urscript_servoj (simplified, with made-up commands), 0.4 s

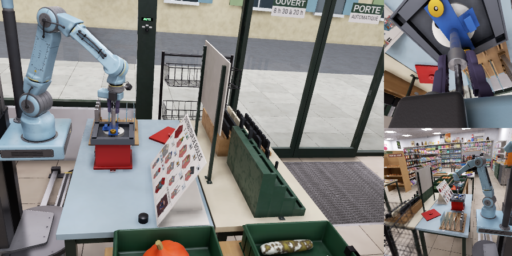R joints 24 12 -3 113 -17 64 69, 426 -189 1055, 0 -1 -100, -91 41 0, 24. Torso joints 501. Base. Camera 433 -1578 1625, 22 88 -42, 98 -20 9
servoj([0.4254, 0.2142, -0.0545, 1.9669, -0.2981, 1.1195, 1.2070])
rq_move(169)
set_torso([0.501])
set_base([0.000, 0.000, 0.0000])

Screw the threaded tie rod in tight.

servoj([0.4083, 0.2171, -0.0832, 1.9638, -0.2825, 1.1197, 1.3628])
rq_move(255)
set_base([0.000, 0.000, -0.0003])
